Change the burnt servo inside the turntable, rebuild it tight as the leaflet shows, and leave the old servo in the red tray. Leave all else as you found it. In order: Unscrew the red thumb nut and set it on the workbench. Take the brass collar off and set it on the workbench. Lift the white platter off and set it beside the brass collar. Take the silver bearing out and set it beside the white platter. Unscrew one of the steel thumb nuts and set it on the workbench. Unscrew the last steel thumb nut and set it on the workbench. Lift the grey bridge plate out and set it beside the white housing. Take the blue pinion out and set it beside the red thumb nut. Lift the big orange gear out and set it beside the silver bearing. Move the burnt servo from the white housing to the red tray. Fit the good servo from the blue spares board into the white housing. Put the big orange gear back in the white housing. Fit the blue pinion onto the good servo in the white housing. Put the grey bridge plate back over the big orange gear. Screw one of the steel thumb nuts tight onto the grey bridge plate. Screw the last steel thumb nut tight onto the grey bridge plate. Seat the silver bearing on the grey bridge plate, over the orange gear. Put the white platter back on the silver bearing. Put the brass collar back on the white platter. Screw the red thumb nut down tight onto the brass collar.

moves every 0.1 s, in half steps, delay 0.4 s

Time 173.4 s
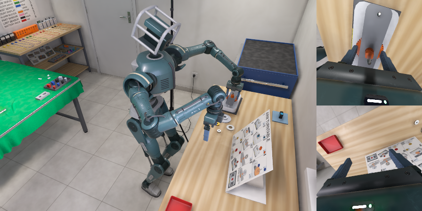C538 R553687431500600500551500586110e487663418 L630745579500600500588500452067e586665634

hold
L500500500
hold
hold
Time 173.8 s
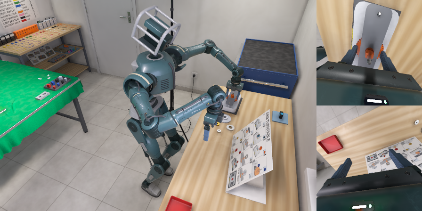C538 R553686431500600500551500586110e487663418 L630744579500600500588500452066e586664634

hold
L500482500
L500464500
L500452500
L500448500
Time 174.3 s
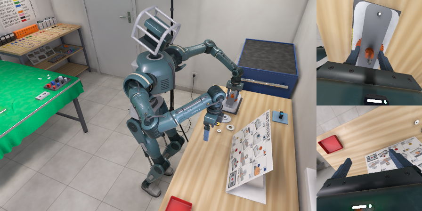C538 R553687431500600500551500586110e487663418 L630744579500600500588500452053e586664634

L504444497
L511448492
L539468470
L570492447
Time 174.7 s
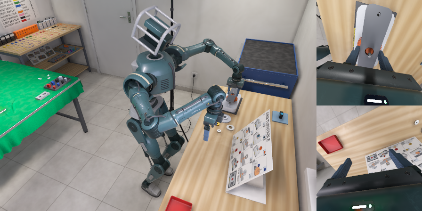C538 R553687431500600500551500586110e487663418 L630735579500600500588500452053e584662636

L587508436e552496403
L587516436
L577538442
L562566455
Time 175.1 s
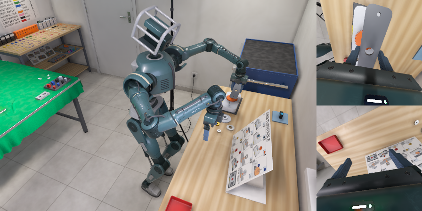C538 R553686431500600500551500586110e487663418 L639728573499600500588501452053e589661628

L539588475
L515596492
L502592501
L499576502e500534478
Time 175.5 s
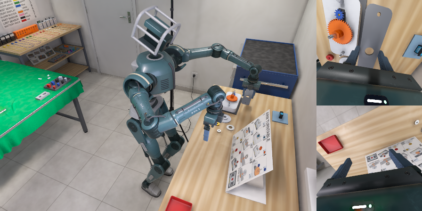C538 R553687431500600500551500586110e487663418 L655736560499600500588501452053e598665606

L500552500501500498500
L501532503
L499522502
L500518500
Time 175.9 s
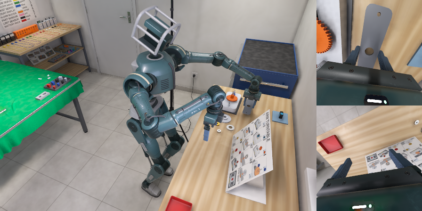C538 R553687431500600500551500586110e487663418 L657753559499600500588501452053e598674600

L500510500
hold
hold
L499504502500500500514
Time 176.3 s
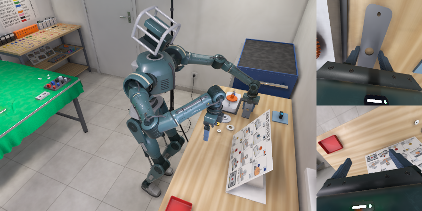C538 R553686431500600500551500586110e487663418 L657760559500600500588500452053e598678596

L499502502
hold
hold
hold
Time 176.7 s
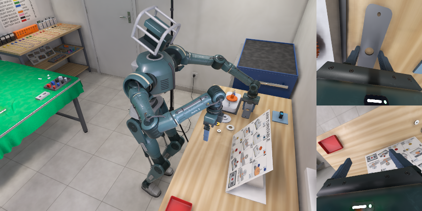C538 R553687431500600500551500586110e487663418 L657760559500600500588500452059e598678596

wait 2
L500484500
L500464500
L501438507
L499422520
L496432549
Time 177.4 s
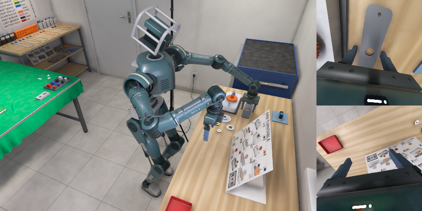C538 R553687431500600500551500586110e487663418 L657760559500600500588500452067e598677597

L490454575e487468573
L480474588e478470583
L465486585
L445492576499498502500
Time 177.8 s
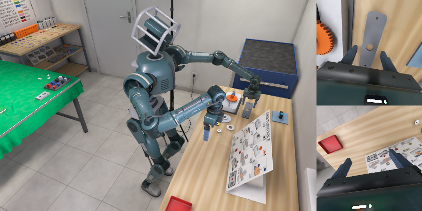C538 R553687431500600500551500586110e487663418 L657748561500600500588500452067e598672603

L431494560
L432494545
L445496531
L466504519
